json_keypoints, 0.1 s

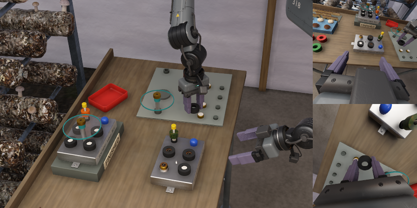R 281 -309 82, 0 0 -100, 99 13 0, 38. L 277 11 162, 66 -56 -50, -64 -77 0, 94. Base. Camera 798 893 1111, -24 -75 -61, -94 33 -5
{"right": {"points": [280.8, -308.9, 202.0, 251.7, -313.0, 82.1, 309.6, -305.4, 82.0]}, "left": {"points": [197.9, 78.1, 222.0, 240.7, -32.4, 162.0, 314.0, 55.0, 161.8]}, "base": [0.0, 0.0, 0.000]}

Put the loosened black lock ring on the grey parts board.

{"right": {"points": [273.4, -356.9, 186.0, 248.8, -357.2, 66.0, 297.8, -357.2, 66.0]}, "left": {"points": [197.8, 78.0, 221.8, 240.8, -32.5, 161.9, 314.0, 54.9, 161.7]}, "base": [-0.1, 0.1, 0.000]}
